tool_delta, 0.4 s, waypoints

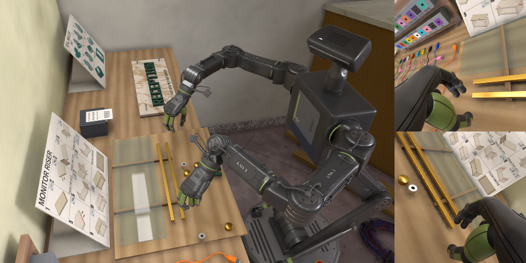R -74 878 1062, -1 100 -1, -73 -1 -68, 37, tips 15 20 125, 24 72 126, 6 72 125, -10 40 66, -21 39 60. L -8 885 685, 0 100 -1, 74 0 68, 35, tips 15 -22 124, 24 -71 126, 6 -71 125, -10 -40 66, -21 -39 59. Base. Camera 984, 1 65 76, 100 -1 0

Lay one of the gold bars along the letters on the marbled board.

R474529518497499550486t500506499i500492500m500493500r500500499l500500500 L493468509503502550488t500496500i500507500m500507500r500500500l500500500 B500500500
